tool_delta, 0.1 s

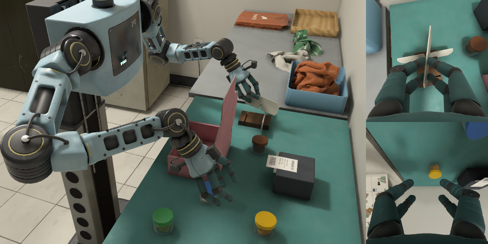R 106 613 622, 61 77 -20, 31 0 95, 49, tips 19 -33 131, 19 32 131, -19 32 131, -19 -32 131. L 272 657 1168, 56 77 -29, -49 3 -87, 0, tips 19 6 130, 19 -7 131, -19 -8 131, -19 6 130. Base. Camera 767, 0 55 83, 100 0 0

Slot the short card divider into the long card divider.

R500500500500500500501t500500500i500500500m500500500r500500500 L502504502512510482500t500493497i500512494m500514494r500490495 B500500500
